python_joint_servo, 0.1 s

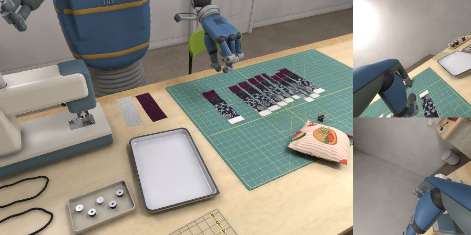R joints 153 26 32 142 43 86 64, 661 -291 495, 98 19 1, 18 -93 -33, 154, tips 26 -17 196, 37 167 198, 7 168 200, -22 168 194. L joints 134 -8 -7 121 -6 47 14, 740 271 154, 39 0 -92, -92 0 -39, 12, tips 30 -48 175, 31 -103 179, 11 -70 119, -19 -65 107. Torso joints 216. Camera 1514 -297 691, -70 33 -63, 43 90 -1
right.servo_j([2.667, 0.448, 0.554, 2.472, 0.758, 1.502, 1.121])
right.gripper.move(0.154)
right.move_thumb(0.026, -0.017, 0.196)
right.move_index(0.037, 0.167, 0.198)
right.move_middle(0.007, 0.168, 0.200)
right.move_ring(-0.022, 0.168, 0.194)
left.servo_j([2.344, -0.144, -0.116, 2.112, -0.097, 0.817, 0.238])
left.gripper.move(0.012)
left.move_thumb(0.030, -0.048, 0.175)
left.move_index(0.031, -0.103, 0.179)
left.move_middle(0.011, -0.070, 0.119)
left.move_ring(-0.019, -0.065, 0.107)
torso.move(0.216)

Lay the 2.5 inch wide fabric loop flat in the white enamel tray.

left.servo_j([2.324, -0.131, -0.103, 2.118, -0.130, 0.681, 0.245])
left.move_thumb(0.029, -0.049, 0.176)
left.move_index(0.032, -0.103, 0.179)
left.move_ring(-0.019, -0.065, 0.106)
